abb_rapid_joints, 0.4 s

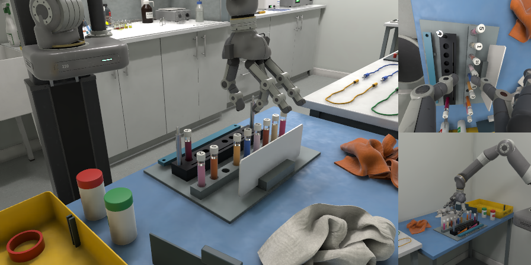R joints -36 35 -9 97 -9 49 3, 593 286 151, 12 2 -99, 98 18 12, 26, tips 0 -26 176, 30 124 157, 0 24 178, -30 124 157. Torso joints 775. Camera 1157 -250 435, -75 51 -42, 57 82 -2
MoveAbsJ [-36.1,34.9,-9.0,97.0,-8.5,48.8,2.7], vmax, fine, tool0;
g_MoveTo 26.1;
Set_thumb [0.0,-25.6,175.7];
Set_index [30.3,124.3,156.9];
Set_middle [0.0,23.8,177.8];
Set_ring [-30.3,124.3,156.9];
Set_torso [775.4];

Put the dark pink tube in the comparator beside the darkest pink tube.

MoveAbsJ [-42.6,42.7,-9.2,83.3,-11.1,55.4,8.8], vmax, fine, tool0;
g_MoveTo 26.8;
Set_thumb [0.0,-26.1,175.8];
Set_index [30.3,124.5,156.6];
Set_middle [0.0,23.3,178.1];
Set_ring [-30.3,124.5,156.6];
